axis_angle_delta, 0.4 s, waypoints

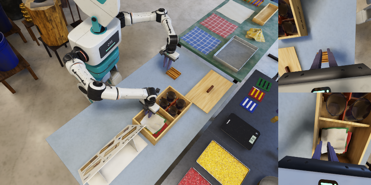R 554 -166 84, 2 0 -100, 97 -23 2, 22. L 484 221 158, 0 0 -100, -98 21 -1, 22. Base. Camera 757 -686 1211, -26 48 -84, 85 53 4

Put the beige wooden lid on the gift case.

right position: -0.1 0.0 7.5; rotation: 0.19 0.98 -0.08 0.9
base: 0.0 0.0 0.0
